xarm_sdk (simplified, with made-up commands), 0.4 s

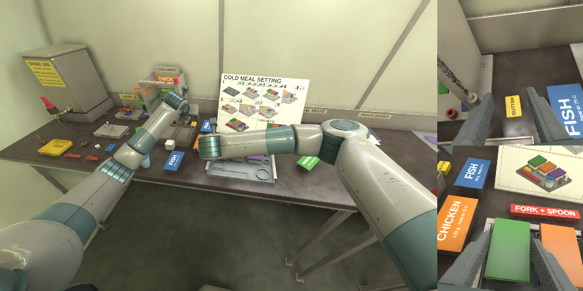R 674 96 46, 74 0 -67, 0 -100 0, 65. L 870 286 66, 72 4 -70, 6 -100 0, 51. Base. Camera 142 16 541, 73 12 -67, 17 -99 0
right.set_servo_cartesian([673.7, 96.4, 45.9, -179.7, -47.7, -0.3])
right.set_gripper_position(430)
left.set_servo_cartesian([869.5, 286.0, 66.0, -179.9, -45.9, 3.3])
left.set_gripper_position(339)
base.move(0.0, 0.0, 0.0)

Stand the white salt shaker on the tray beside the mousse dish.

right.set_servo_cartesian([674.3, 88.4, 76.7, -179.5, -47.6, -0.5])
left.set_servo_cartesian([867.2, 285.9, 68.7, -179.9, -46.0, 3.2])
base.move(-0.2, 0.0, 0.0)
